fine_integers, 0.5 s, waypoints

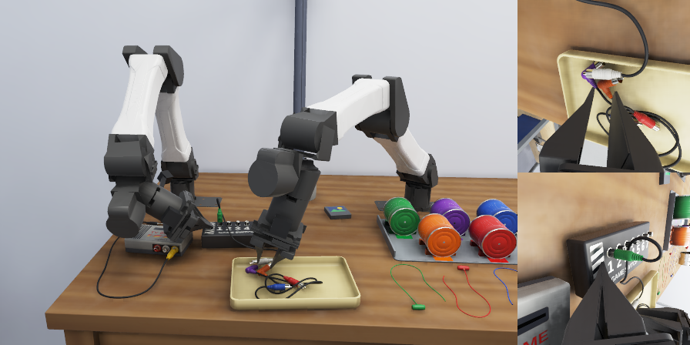R 289 -191 40, -25 76 -60, -19 58 80, 0. L 426 -63 36, 6 -34 -94, 11 94 -33, 22. Camera 1142 -29 426, -95 -6 -30, -7 100 0
28862,-19114,4004,4200,-26621,-13204,0,42619,-6297,3615,1469,30129,-5158,2155

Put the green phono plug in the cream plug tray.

28862,-19113,4004,4199,-26620,-13203,0,42621,-5892,6115,952,30109,-4743,2154
